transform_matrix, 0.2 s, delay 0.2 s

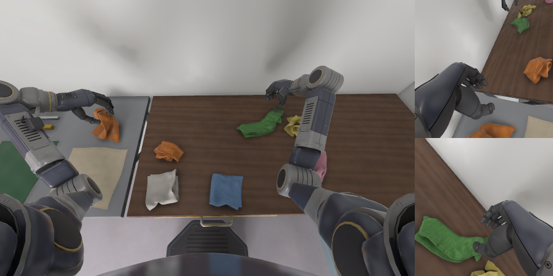R 609 -274 951, 4 3 -100, 94 35 5, 42, tips 15 18 124, 21 75 125, 4 75 125, -12 76 122, -28 78 109. L 495 371 1002, 15 -19 -97, -61 75 -25, 40, tips 15 -19 125, 21 -74 126, 4 -75 125, -12 -75 122, -28 -77 109. Base. Head 0 57. Camera 103 1 1471, 54 0 -84, 0 -100 0
right matrix: -0.349 0.936 0.043 0.609 0.937 0.348 0.026 -0.274 0.010 0.049 -0.999 0.951; gripper: 0.042; thumb: 0.015 0.018 0.124; index: 0.021 0.075 0.125; middle: 0.004 0.075 0.125; ring: -0.012 0.076 0.122; little: -0.028 0.078 0.109
left matrix: -0.779 -0.609 0.150 0.495 -0.627 0.754 -0.194 0.371 0.005 -0.245 -0.969 1.002; gripper: 0.040; thumb: 0.015 -0.019 0.125; index: 0.021 -0.074 0.126; middle: 0.004 -0.075 0.125; ring: -0.012 -0.075 0.122; little: -0.028 -0.077 0.109
base: 0.000 0.000 0.000
head: -0.001 1.001

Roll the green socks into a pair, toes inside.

right matrix: -0.394 0.918 0.041 0.602 0.919 0.394 0.026 -0.268 0.008 0.048 -0.999 0.953; index: 0.021 0.076 0.125; little: -0.027 0.077 0.109
left gripper: 0.039; ring: -0.012 -0.076 0.122; little: -0.028 -0.078 0.109
